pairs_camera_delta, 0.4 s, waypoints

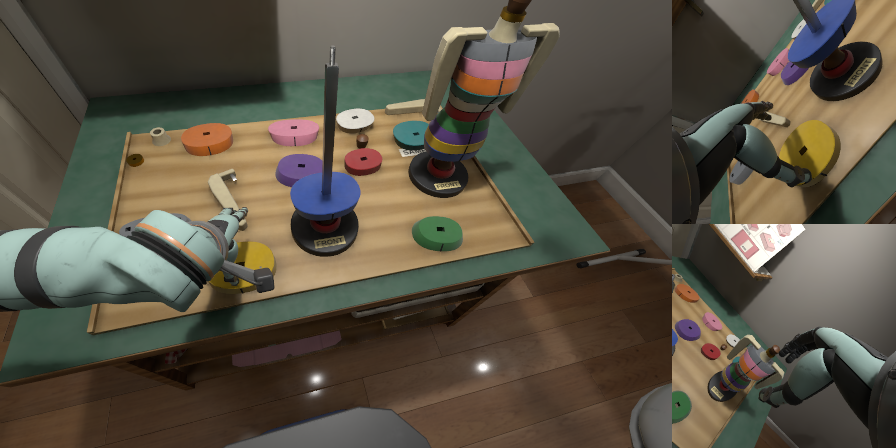R 283 -223 224, -11 42 90, -31 -88 37, 51, tips 13 8 104, 18 71 105, 3 71 105. L -153 51 471, -5 56 83, 9 83 -55, 81, tips 13 -3 105, 22 -117 86, 3 -113 98. Base. Head -14 43. Camera 507, 6 -56 -83

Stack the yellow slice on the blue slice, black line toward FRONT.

R: position x=+0 y=+0 z=+0 rotation rx=+0.0 ry=+0.0 rz=+0.0 grip=+1 thumb thumb_x=+0 thumb_y=+0 thumb_z=+0 index index_x=+0 index_y=+0 index_z=+0 middle middle_x=+0 middle_y=+1 middle_z=+0 | L: position x=-3 y=+18 z=+27 rotation rx=-0.6 ry=-0.1 rz=+0.0 grip=-1 thumb thumb_x=+0 thumb_y=+0 thumb_z=+0 index index_x=+0 index_y=-5 index_z=-7 middle middle_x=+0 middle_y=+0 middle_z=+0 | base forward=+0 left=+0 turn_left=+0.0
